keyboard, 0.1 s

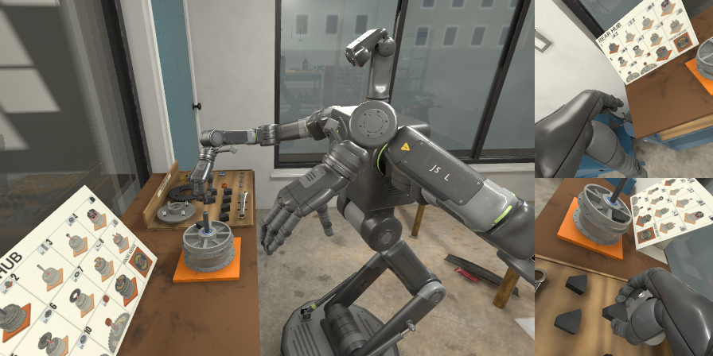R -234 536 966, 0 100 0, -34 0 -94, 24, tips 15 25 124, 24 63 125, 6 65 125, -10 40 59, -21 40 53. L 54 316 427, 0 100 0, 97 0 23, 96, tips 15 12 123, 21 -106 124, 4 -106 125, -13 -107 122, -28 -104 102. Base. Camera 617, 0 43 90, 100 0 0

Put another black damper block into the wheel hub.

R> d4 r17 s21 e2 x15 index 0 -1 1
